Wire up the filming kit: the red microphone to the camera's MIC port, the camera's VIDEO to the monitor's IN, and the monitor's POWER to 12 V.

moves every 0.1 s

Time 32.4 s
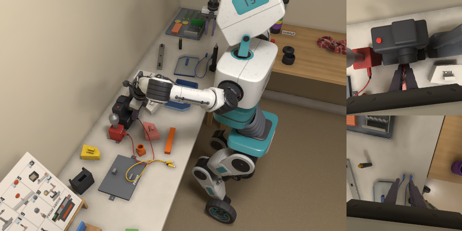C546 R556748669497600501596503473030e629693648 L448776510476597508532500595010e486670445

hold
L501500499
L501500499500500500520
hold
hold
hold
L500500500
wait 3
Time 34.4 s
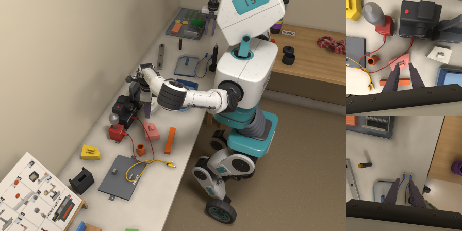C546 R556748669497600501596503473030e629693648 L468756496497600501505500600030e498664430

L508497494
hold
L500500500
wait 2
R498500499 B500500499
R497500499 L500500501 B500500497
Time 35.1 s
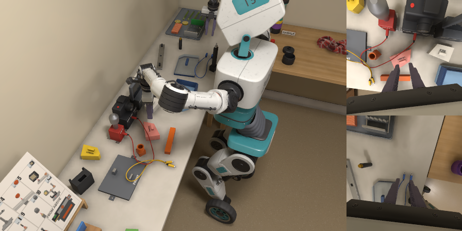C546 R556748669497600501596503473030e629693648 L471755494500600500502500600030e499664428

R497500500 L500500503 B500500494
R496500500500499500500 L499500504500501500500 B500500492
R494500499 L499500505 B500500490
R492500498500499500500 L499500504500501500500 B500500488
R490500497500498500500 L500500504 B500500486
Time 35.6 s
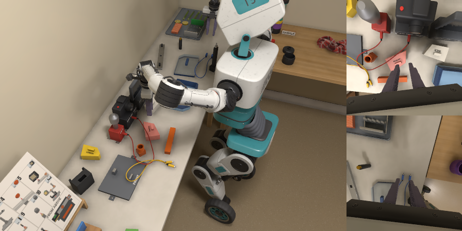C546 R558748669498600501596503471030e631691647 L470755501500600500507500600030e495664434

R488500497500497500500 L500501504500501500500 B500500484
R486500497500497500500 L499501504 B500500482
R484500497500497500500 L499500503500501500500 B500500481
R481500496500497500500 L500499503 B500500480
R480500496500497500500 L500500502500501500500 B500500478
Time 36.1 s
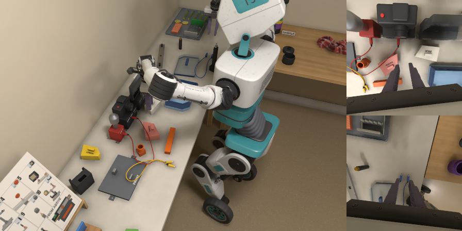C546 R560748670498600501595502470030e633687645 L469755511500600500515500599030e489663443

R479500496500496501500 L500500502 B500500477
R478500496500496501500 L500500502 B500500477
R477500495500495500500 B500500478
R475500495500495500500 B500500477
R475500495500496500500 L500500500 B500500477
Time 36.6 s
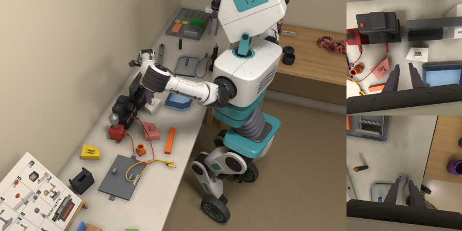C546 R561748670498600501595502469030e633683642 L469755523500600500525500597030e483663453

R477500495500496500500 B500500478
R476500495500495501500 B500500478
R476500495500495501500 B500500479
R477500496500496500500e479493500 L500500499 B500500480
R478500496500496500500 L500500498 B500500482
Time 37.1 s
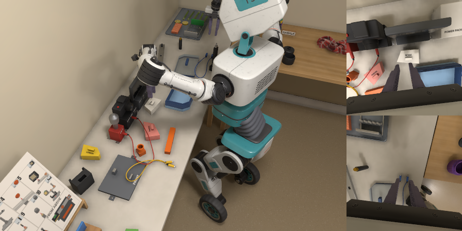C546 R561748670498600501595502469030e632680640 L470755533500600500533500594030e478663462

R479499496500496500500 L500500497 B500500483
R481500496500497500500 L500500497500499500500 B500500485
R482500496500497501500 L499500497 B500500487
R484500497500497501500 L499500497 B500500489
R486500497500497500500 L499500497500499500500 B500500490
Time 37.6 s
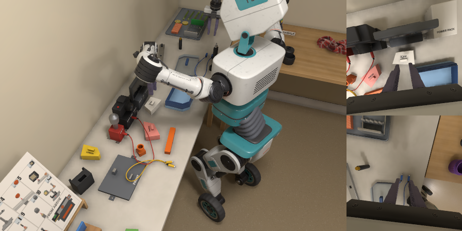C546 R559748670497600501595503470030e630679638 L471755538500600500537500593030e475663467

R488500497 L499500496 B500500493
R490500498500498500500 L499500496 B500500495
R492500498 L499500496500499500500
R494500499500499500500 L499500496
R495500499 L500500496500499500500
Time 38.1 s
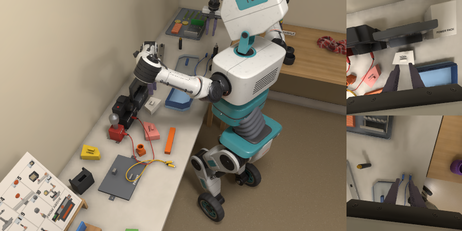C546 R557748669498600501596503472030e627679637 L471755537500600500537500593030e475664466

R497500499500499500500 L500500497
hold
hold
L500501500500500500518
L500507500
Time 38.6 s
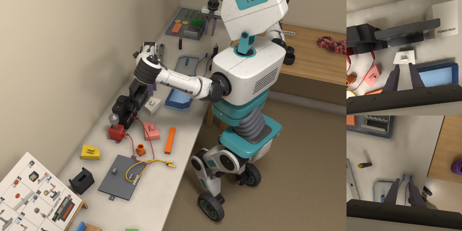C546 R556748669498600501596503473030e626679637 L471755537500600500536500593030e475664465

L499516500
L498525501
L498530501
L499530500
L499528500
